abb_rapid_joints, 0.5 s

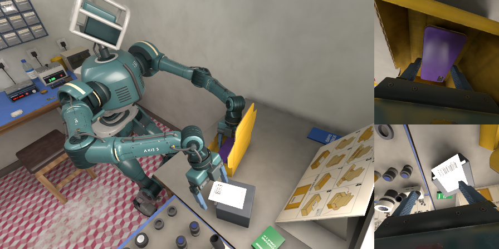R joints 96 36 -96 70 83 -77 47, 634 -261 137, 30 -7 -95, 21 98 0, 105. L joints 71 9 -66 54 77 -84 -53, 582 17 36, -1 -30 -96, 100 -5 0, 74. Torso joints 306. Base. Camera 792 -579 729, -43 63 -65, 87 47 -12
T_ROB_R: MoveAbsJ [96.3,36.2,-96.5,69.9,82.8,-77.0,47.3], vmax, fine, tool0;
T_ROB_R: g_MoveTo 104.6;
T_ROB_L: MoveAbsJ [71.2,8.9,-66.4,54.2,76.6,-84.3,-52.5], vmax, fine, tool0;
T_ROB_L: g_MoveTo 73.7;
Set_torso [305.9];
Set_base [0.0,0.0,0.0];

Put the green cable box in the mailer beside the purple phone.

T_ROB_L: MoveAbsJ [69.7,8.5,-66.6,53.0,75.8,-82.7,-53.6], vmax, fine, tool0;
T_ROB_L: g_MoveTo 88.7;
Set_base [0.1,0.0,0.0];
